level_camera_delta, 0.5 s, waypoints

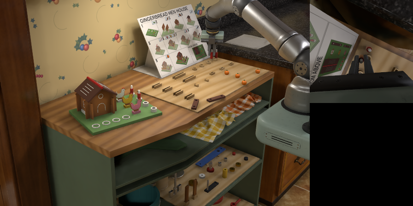R 292 702 2099, 4 98 21, 98 0 -20, 13. Base. Camera 748, 0 43 90, 100 1 0

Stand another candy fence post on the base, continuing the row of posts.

R500477500500500500496 B500500500
